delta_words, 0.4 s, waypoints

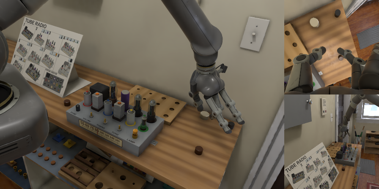R 272 488 711, 24 97 9, 55 -6 -83, 36, tips 0 -30 176, 30 125 157, 0 28 178, -30 123 158. Base. Camera 610, 4 52 85, 100 -7 0

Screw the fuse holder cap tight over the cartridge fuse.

R right 136 down 48 away 54 tipaway 6 ccw 19 tipright 6 open 1t500500500i500500500m500500500r500502499
